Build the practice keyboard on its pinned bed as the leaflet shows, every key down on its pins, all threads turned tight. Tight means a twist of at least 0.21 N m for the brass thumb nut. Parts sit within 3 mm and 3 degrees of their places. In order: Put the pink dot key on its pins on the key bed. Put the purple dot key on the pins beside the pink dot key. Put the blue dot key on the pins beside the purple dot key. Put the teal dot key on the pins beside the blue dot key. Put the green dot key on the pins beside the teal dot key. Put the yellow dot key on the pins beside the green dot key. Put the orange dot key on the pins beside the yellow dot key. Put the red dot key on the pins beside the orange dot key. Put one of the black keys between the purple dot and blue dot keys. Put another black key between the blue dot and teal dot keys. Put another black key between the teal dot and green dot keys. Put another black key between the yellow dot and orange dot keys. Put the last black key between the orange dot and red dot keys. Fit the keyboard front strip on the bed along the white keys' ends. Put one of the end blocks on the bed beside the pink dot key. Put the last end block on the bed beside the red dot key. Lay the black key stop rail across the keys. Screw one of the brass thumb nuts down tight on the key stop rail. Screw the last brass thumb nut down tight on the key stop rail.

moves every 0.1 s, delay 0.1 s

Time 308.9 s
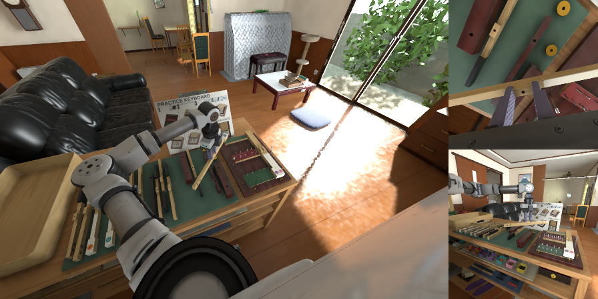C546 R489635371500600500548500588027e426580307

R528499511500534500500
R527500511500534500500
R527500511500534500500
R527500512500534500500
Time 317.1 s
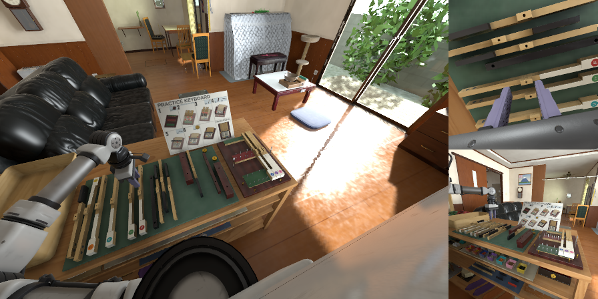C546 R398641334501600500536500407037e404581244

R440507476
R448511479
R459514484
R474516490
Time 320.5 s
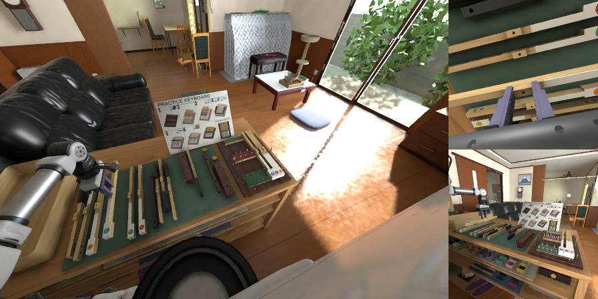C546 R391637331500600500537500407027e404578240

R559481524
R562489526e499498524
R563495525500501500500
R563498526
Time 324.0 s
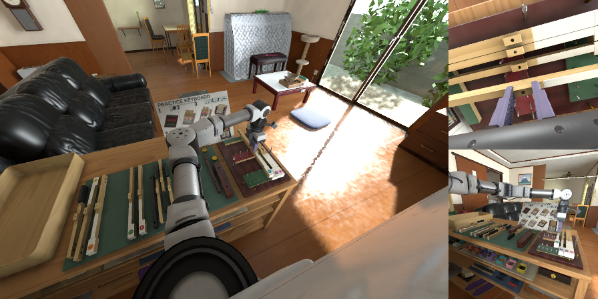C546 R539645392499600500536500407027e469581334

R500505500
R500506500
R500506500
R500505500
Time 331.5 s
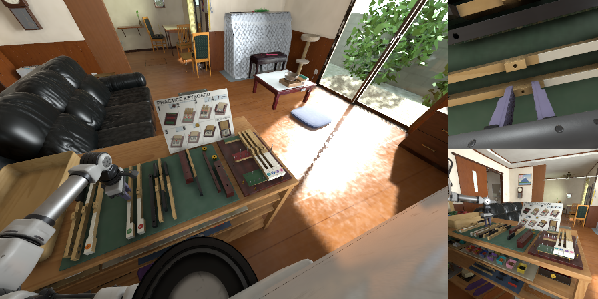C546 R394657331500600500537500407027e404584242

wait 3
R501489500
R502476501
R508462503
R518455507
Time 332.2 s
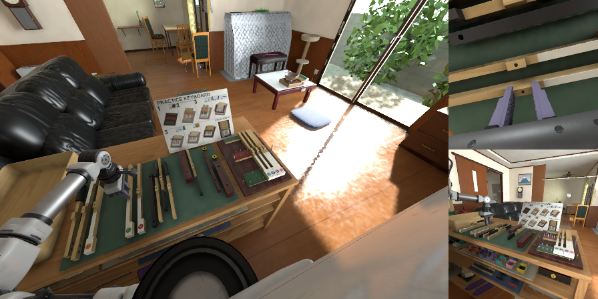C546 R394651332500600500537500407027e404580242

R532455513
R544461519
R554472523
R560482525
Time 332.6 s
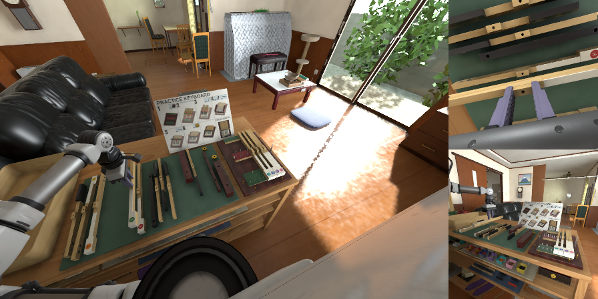C546 R408634338500600500537500407027e404571248

R563491526500501500500e502497536
R564495527
R564498527
R564500527
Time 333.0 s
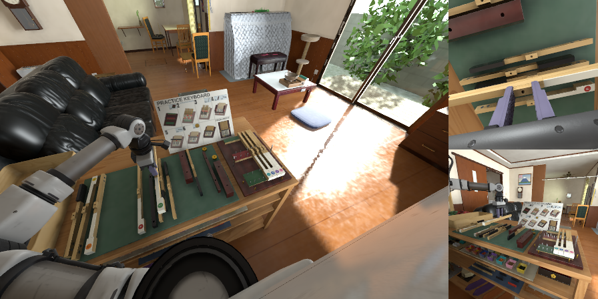C546 R434631348500600500536500407027e405570264

R564500527
R564500527500501499500
R564500527
R564500527
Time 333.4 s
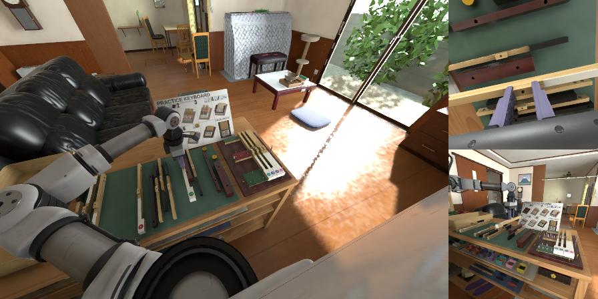C546 R460631359500600499536499407027e412569285

R564500527
R564499527e534502551
R564499527501501500500e538502549
R564500527e542502547
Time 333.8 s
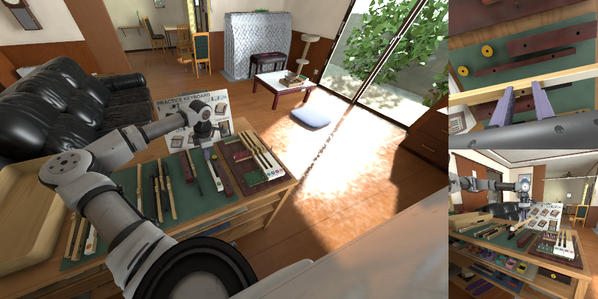C546 R486630370500600499536499407027e426569306

R564501527e546502545
R564503527
R563506527
R560510526
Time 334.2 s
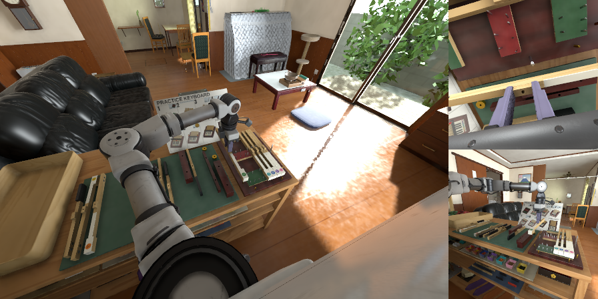C546 R512631381500600500535500406027e446570324

R551515522
R539519517
R523520510
R510518505
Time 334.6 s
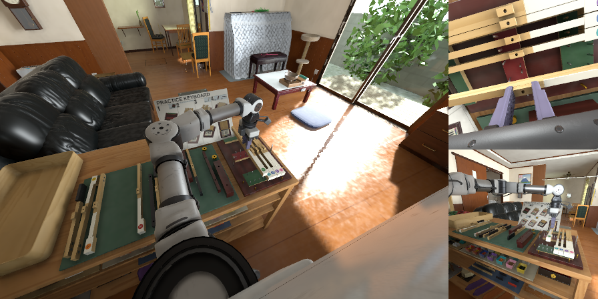C546 R532639389499600500535500406027e462574332

R502510502
R500504501500501499500
R500500500
R500500500500500500500
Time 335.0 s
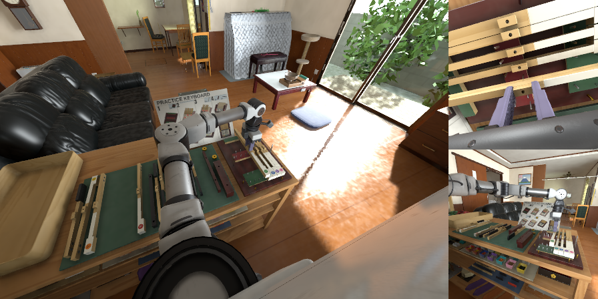C546 R533641390500600500534500406027e462575332

hold
hold
hold
R499501500500498500500
R499503500
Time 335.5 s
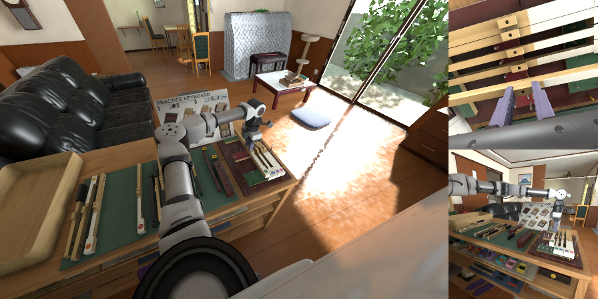C546 R533641390500600500535500406027e462575332

R500505500
R500505500
R500505500
R500505500
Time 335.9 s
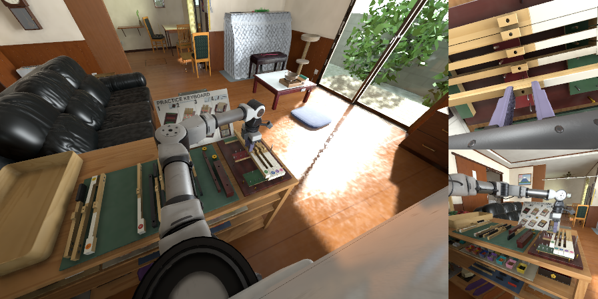C546 R533643390500600500536500407027e462576332

R500505500
R500505500
R500505500
R500505500
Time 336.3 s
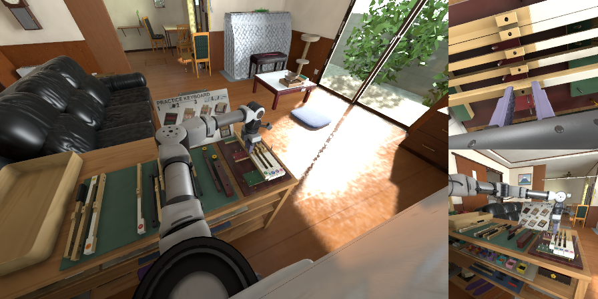C546 R533645389500600500536500407027e462577332

R500505500
R500505500
R500505500
R500506500
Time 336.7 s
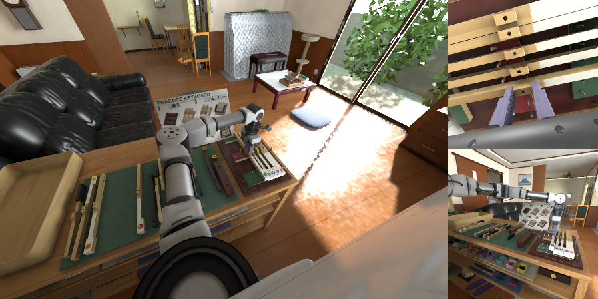C546 R533648390500600500536500407027e462578332

R500506500
R500505500
R500505500
R500504500
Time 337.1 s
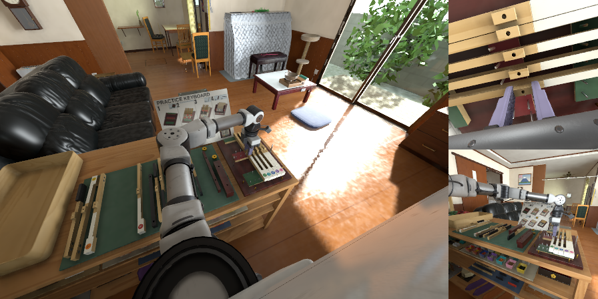C546 R533650389500600500536500407027e463580332

hold
hold
R500501500500500500510
R500501500500500500507
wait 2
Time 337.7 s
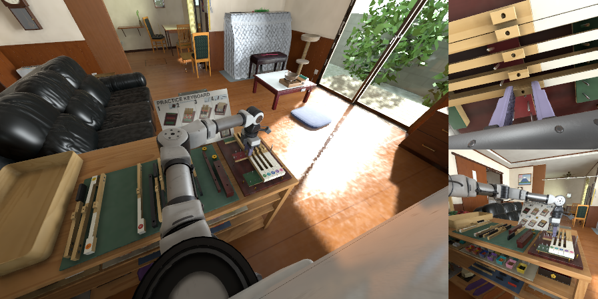C546 R533650390500600500536500407031e463580332

hold
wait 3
R500490500
R498480500500499500503
R490475496500496500500
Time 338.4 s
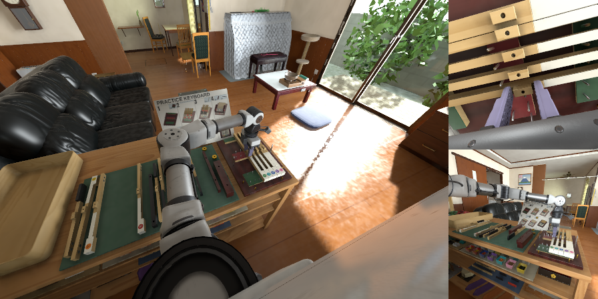C546 R533648389500600500536500407034e462578332

R479477490500491500500
R462481484500485500500
R448485478500479500500
R439491474499475500500e446496467
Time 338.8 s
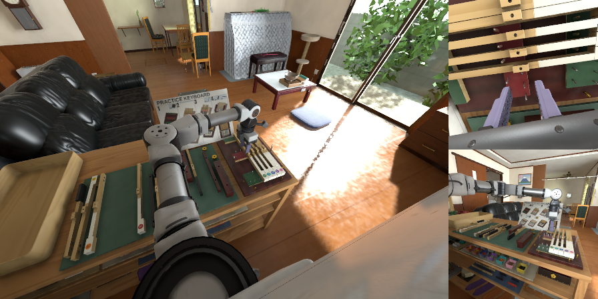C546 R522640385500600501550501413037e448573326

R436495473499473500500
R435498473499470500500
R435499472500468500500
R436500472500467500500
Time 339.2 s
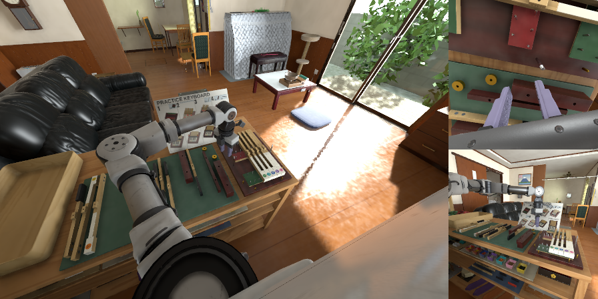C546 R496637374500600501579500439037e428571309

R436501473499466500500
R437501474499466500500
R439500474499466500500
R440500474499466501500
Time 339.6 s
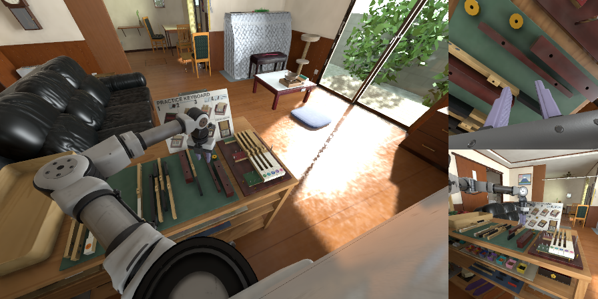C546 R470637363500600501598500482037e414570288

R441500474499465501500
R442501475500465500500e483500452
R442500475500466500500e486502453
R442500476500466500500
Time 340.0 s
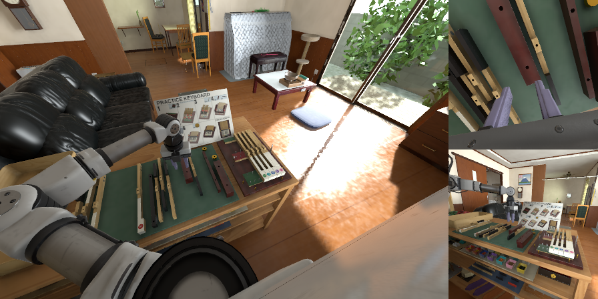C546 R443637352500600501593499537037e406569269

R442500476499466500500
R442500475499466500500
R441500475500466500500
R439500475500466500500
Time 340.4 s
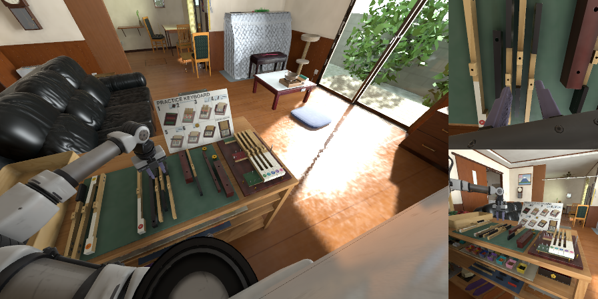C546 R423637343500600500570500572037e404569253

R438500474500466500500
R437500474499466501500
R436500473500467501500
R436501473500468500500
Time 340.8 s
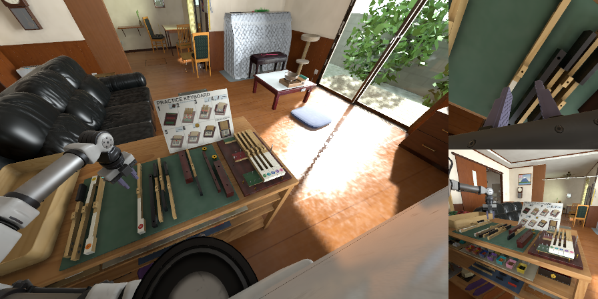C546 R397637333500600500529500596037e404568241

R436502473500470500500
R437505474500472500500e500508492
R440507475500475501500
R448511478500479501500
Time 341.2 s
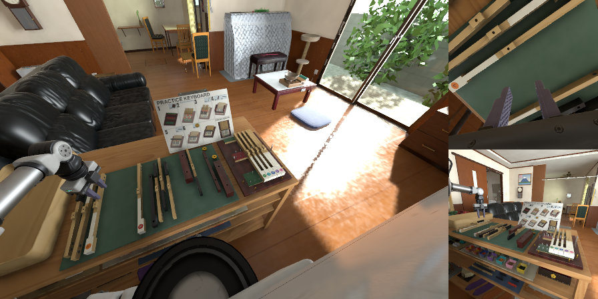C546 R371639322501600500487500599037e404570237

R458514483500484500500
R474517490500490500500
R487516496500494501500
R496510500
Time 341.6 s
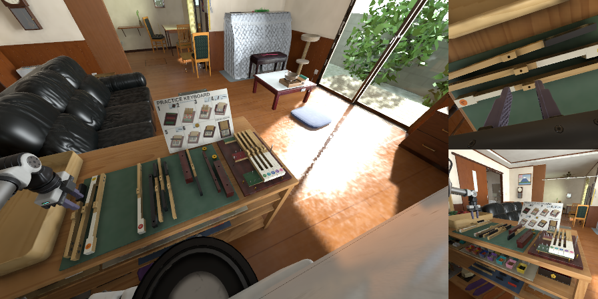C546 R356645315501600500467500594037e404574239

R499504500
R500500500500500500500
R500500500
hold
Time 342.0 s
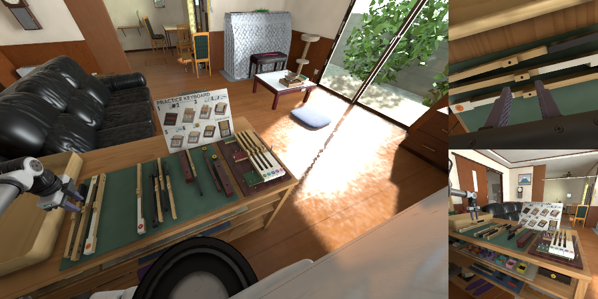C546 R356646315500600500466500594037e404575239

hold
R500508500500499500500
R500516500499498501500
R500521500
